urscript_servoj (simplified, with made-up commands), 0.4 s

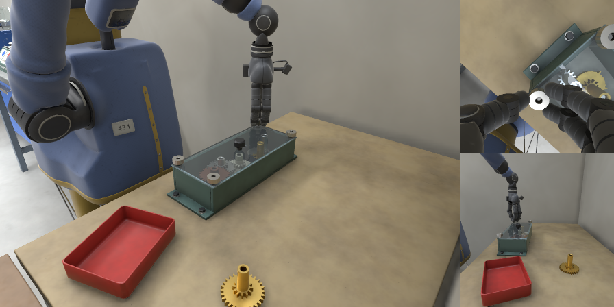R joints 157 -2 -118 115 -31 49 -97, 477 209 925, 0 -1 -100, 69 -73 1, 17, tips 0 -21 176, 15 18 178, -15 18 178. Torso joints 354. Base. Camera 1000 -501 1283, -58 65 -48, 74 67 0
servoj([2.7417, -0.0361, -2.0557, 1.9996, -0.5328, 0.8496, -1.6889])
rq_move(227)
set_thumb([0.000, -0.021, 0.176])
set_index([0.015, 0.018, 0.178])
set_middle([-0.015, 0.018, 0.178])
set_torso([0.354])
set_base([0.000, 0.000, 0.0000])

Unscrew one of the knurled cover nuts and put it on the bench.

servoj([2.8261, -0.0746, -2.1490, 2.0100, -0.3598, 0.8641, -2.4979])
rq_move(252)
set_thumb([0.000, -0.011, 0.173])
set_index([0.015, 0.011, 0.175])
set_middle([-0.015, 0.013, 0.175])
set_base([0.000, 0.000, -0.0002])
